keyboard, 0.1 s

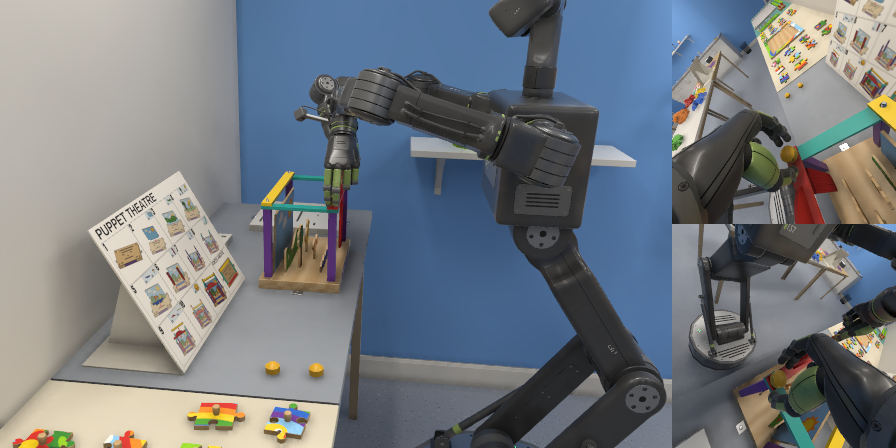R 34 383 1578, 1 100 0, 46 -1 -89, 44, tips 15 18 124, 23 76 125, 6 77 125, -10 41 66, -21 39 60. L 4 384 1308, -1 100 0, 6 0 100, 37, tips 15 -21 124, 24 -73 125, 6 -73 125, -10 -40 66, -21 -39 59. Base. Camera 1413, 1 32 95, 100 -2 0

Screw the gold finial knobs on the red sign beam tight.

-
